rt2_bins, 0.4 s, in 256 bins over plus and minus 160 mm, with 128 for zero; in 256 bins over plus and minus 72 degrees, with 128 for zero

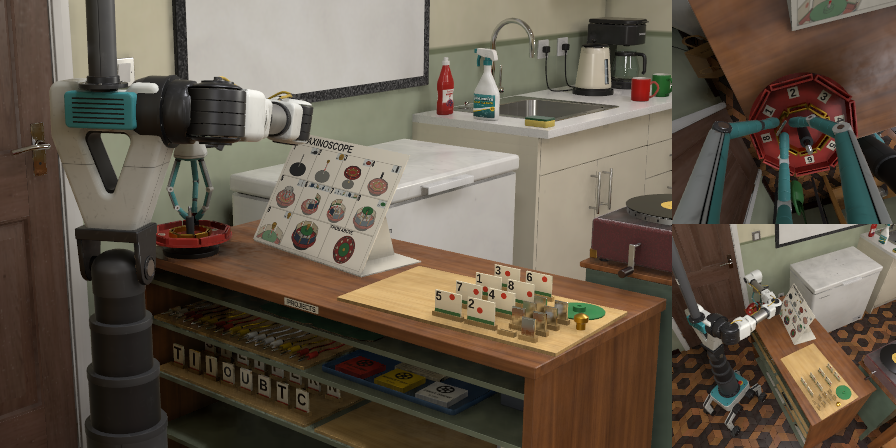R 609 84 904, 0 0 -100, -98 -20 0, 17, tips 0 -15 199, 13 8 199, -13 8 199. Base. Camera -1827 -902 1543, 94 24 -25, 24 -97 0

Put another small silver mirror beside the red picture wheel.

0 127 127 149 128 128 128 230 128 128 128 128 128 128 128 128 128 128 128 128
